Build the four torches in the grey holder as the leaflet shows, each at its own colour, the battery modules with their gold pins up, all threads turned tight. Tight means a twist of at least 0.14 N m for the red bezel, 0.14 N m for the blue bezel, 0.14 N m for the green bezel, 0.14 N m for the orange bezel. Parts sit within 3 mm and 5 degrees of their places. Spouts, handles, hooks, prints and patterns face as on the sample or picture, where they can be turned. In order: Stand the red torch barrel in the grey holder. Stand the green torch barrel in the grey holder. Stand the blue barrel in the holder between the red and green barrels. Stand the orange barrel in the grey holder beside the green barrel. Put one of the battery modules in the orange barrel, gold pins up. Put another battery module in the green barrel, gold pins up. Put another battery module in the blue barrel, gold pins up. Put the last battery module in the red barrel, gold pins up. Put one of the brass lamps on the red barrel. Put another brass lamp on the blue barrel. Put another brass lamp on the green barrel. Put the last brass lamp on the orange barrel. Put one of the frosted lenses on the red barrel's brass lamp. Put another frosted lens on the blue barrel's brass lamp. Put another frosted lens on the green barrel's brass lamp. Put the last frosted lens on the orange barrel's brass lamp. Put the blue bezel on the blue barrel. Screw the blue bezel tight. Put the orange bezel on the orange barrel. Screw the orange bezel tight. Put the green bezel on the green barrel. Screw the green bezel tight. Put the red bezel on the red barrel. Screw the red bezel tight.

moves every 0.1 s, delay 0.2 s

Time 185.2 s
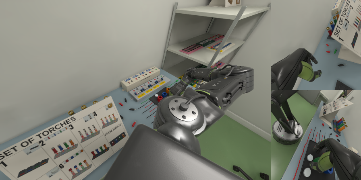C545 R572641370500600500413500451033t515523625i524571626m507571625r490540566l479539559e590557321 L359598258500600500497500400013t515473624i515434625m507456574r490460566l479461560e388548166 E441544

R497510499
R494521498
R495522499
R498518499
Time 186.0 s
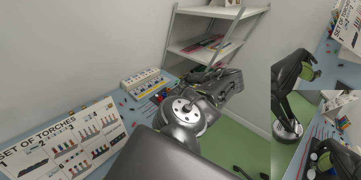C545 R570651370500600500413500451033t516523625i524571626m507571625r490540566l479539559e587561324 L359598258500600500497500400013t515473624i515434625m507456574r490460566l479461560e388548166 E441544

Rt500506500i500494500m500495500
hold
Ri500494500m500495500
Rt500505499i499498499m500498499
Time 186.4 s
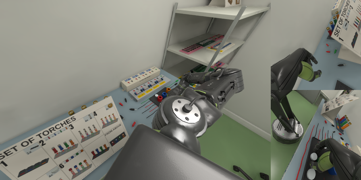C544 R571651370501600501413501451028t515524625i524567626m507568626r490540566l479539559e587561325 L359598258500600500497500400013t515473624i515434625m507456574r490460566l479461560e388548167 E441544

Rt501514496i499494498m500494498r500500498l500500499
Rt502522493i498490497m499491496r500500497l501500497
R500495498t502523492i498487496m499490496r500500497
R500489498r500500497l501501497
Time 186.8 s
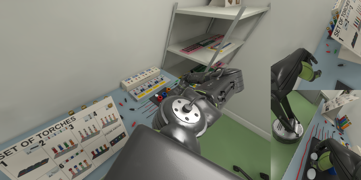C544 R571651370501600500413501451019t515529624i524564625m507563624r490540565l478539559e587561325 L359598258500600500497500400013t515473624i515434625m507456574r490460566l479461560e388548167 E441544

R500483498t502518494i499488496m500492497r500500497
R500481499t502517495r500500497l500500498
R500487499t502516495i498489497m500493498r500500497l500500498
Rt502515496i498491498m500495499l500500498
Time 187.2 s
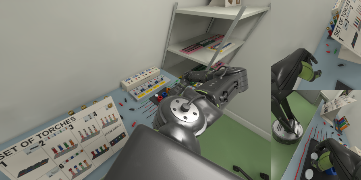C545 R570646370500600500413500451018t515530624i524564625m506563624r490540561l479540555e588559323 L359598258500600500497500400013t515473624i515434625m507456574r490460566l479461560e388548166 E441544

R500498499t502513497i498493498m500496499r500501498l500501498
Rt502511497m500497498r500501498l500501498
R500497499t502507498i499494498m500498498
R498489498t502506498i499495498m500498499r500501499l500501499e503498496
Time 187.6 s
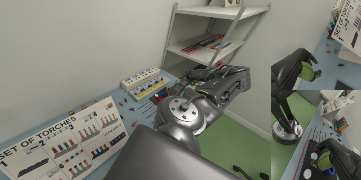C544 R570644370500600500413500451018t515530624i524564625m506562625r490540558l479540552e589557322 L359598258500600500497500400013t515473624i515434625m507456574r490460566l479461560e388548166 E441544

R493479496t502507498i499494498e506492491 Le500500500
R479472491500501500500t502511497i498492498m500497499r499502499e508486487 Le500501500
R464470487t502515496i498490497m500495498
R453474485t502516495m500494498
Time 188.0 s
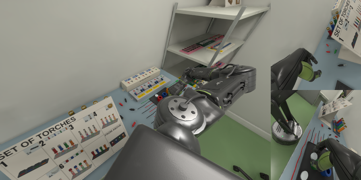C545 R568639369500600500412500452019t515529624i524564625m506562624r490541557l478542551e590556320 L359598258500600500497500400013t515473624i515434625m507456574r490460566l479461560e388548166 E441544

R447481484m500495498
R444484484500501500500t502515496e499494501
R444485486t502514496e497498505
R444484487
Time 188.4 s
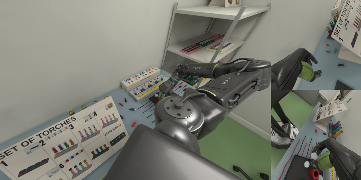C544 R546629363501600500412501452018t515530624i524564625m506562624r490543556l478542551e592548317 L359598258500600500497500400013t515473624i515434625m507456574r490460566l479461560e388548167 E441544

R444483488t501513497m500496499
R444482489i498491498
R443481491t502512497e484503523
R443482491500501500500t502511497i498492498m500497499e482507525
